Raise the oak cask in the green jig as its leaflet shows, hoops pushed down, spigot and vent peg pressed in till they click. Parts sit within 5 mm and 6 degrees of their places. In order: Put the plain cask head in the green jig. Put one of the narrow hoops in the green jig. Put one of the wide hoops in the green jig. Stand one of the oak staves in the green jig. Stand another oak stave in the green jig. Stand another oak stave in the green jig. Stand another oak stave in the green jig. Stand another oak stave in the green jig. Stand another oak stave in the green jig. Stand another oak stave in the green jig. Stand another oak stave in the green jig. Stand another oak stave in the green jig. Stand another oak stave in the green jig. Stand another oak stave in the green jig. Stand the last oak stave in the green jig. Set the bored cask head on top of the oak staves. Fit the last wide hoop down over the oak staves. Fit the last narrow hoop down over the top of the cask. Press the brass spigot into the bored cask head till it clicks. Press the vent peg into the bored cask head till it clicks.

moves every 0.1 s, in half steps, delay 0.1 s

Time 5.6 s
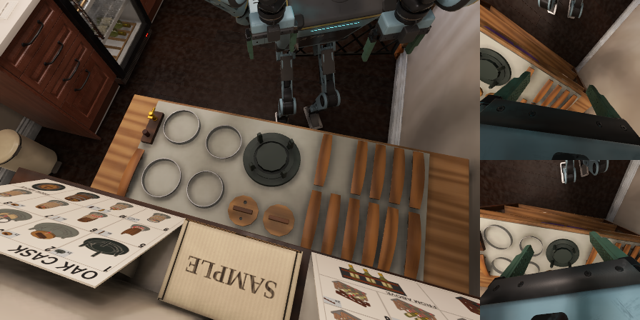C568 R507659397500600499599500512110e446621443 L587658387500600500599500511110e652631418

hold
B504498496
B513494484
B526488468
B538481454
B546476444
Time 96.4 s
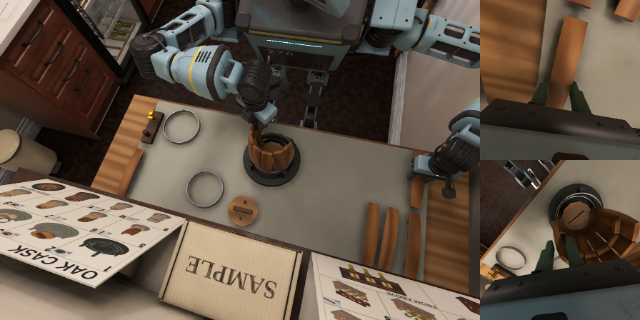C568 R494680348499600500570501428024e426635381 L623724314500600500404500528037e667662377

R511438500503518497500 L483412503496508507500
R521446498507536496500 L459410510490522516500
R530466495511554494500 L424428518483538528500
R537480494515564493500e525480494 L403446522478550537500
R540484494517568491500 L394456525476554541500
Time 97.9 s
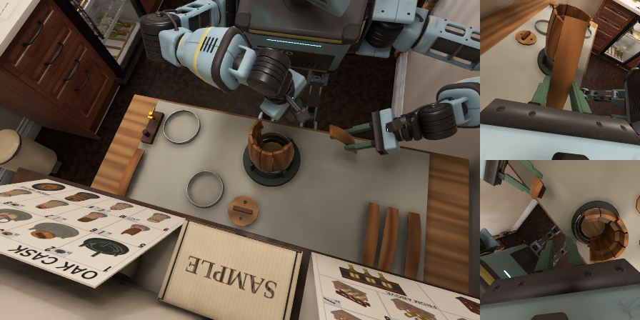C568 R522657343536593509427534441024e440619381 L553681335416552512512496599037e664661371

R538484490514568491500 L466486512493516516500
R539482488514568491500e516466515 L487494504497506506500
R537484488515566493500
R535484490513562493500
R527486490511550494500
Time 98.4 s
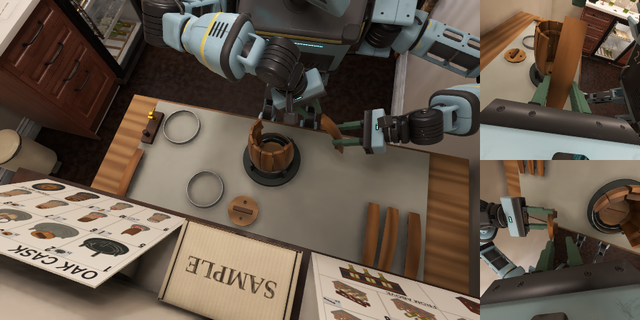C568 R532653340545589497411544493024e443613384 L549679336413547517520500598037e662662368

R518492493508536494500e509492503
R511496497504522496500e501504496
R504498499e499506496
R500498500500502500500
hold
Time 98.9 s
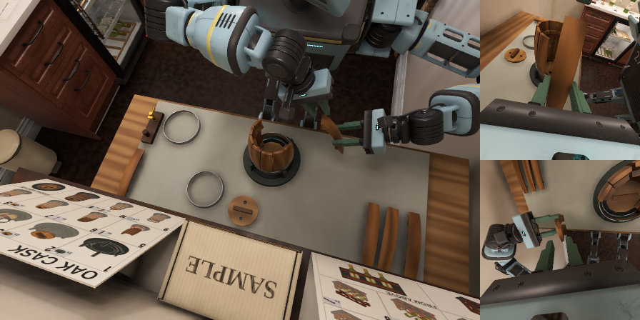C568 R535651339546588490414547517024e445610385 L549680336413547517519500598037e662662368

hold
hold
R507516496500498500500
R513530493
R517538491
R518536493
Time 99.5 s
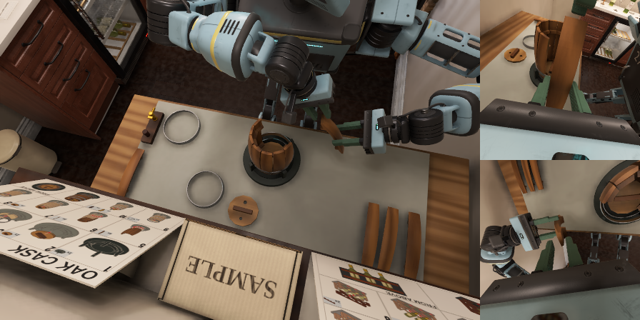C568 R537656338546588491413547517024e446611383 L549680336413547517519500598037e662662368

R517534497
R514526497
R507516499501500499500
R503506500501500499476
R500500500
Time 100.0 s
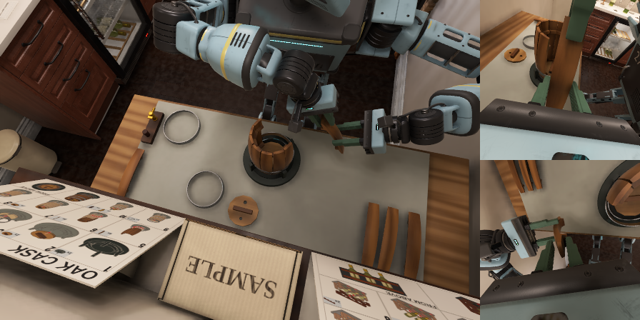C568 R541663337547588491414547517024e449614380 L549680336413547517519500598037e662662368

hold
hold
L500500500500500500517
hold
hold
